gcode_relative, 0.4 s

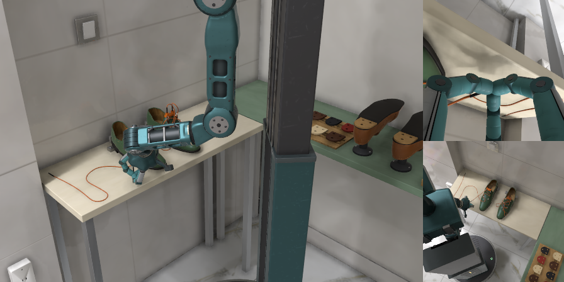R 349 -166 28, 36 -33 -87, 72 69 4, 0, tips 0 -8 137, 4 2 138, -8 5 137. Base. Camera 148 1215 934, -4 -87 -49, -100 5 -1

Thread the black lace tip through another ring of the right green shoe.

G91 G1 X-39.0 Y18.7 Z-3.4 A3.4 B10.7 C12.9 S0.0
